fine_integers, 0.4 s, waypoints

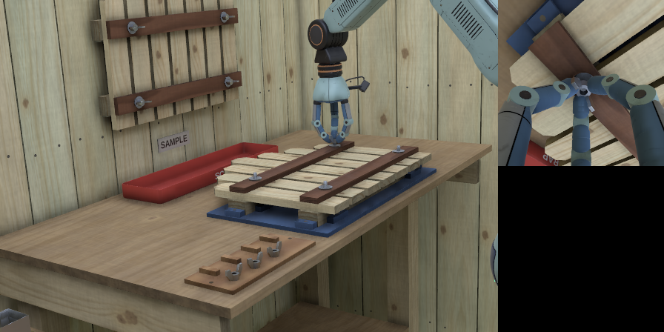R 467 -217 89, -3 0 -100, -26 97 1, 11, tips 0 -12 146, 14 8 146, -11 6 146. Base. Camera -211 1445 467, 47 -85 -24, -88 -47 -6
46667,-21653,8931,4087,-30893,-37,1057,0,-1151,14635,1388,818,14638,-1054,623,14619,0,0,0

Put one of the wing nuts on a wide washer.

46662,-21709,8597,1864,-31099,-73,0,0,-218,14190,97,53,13955,105,15,13981,0,0,0
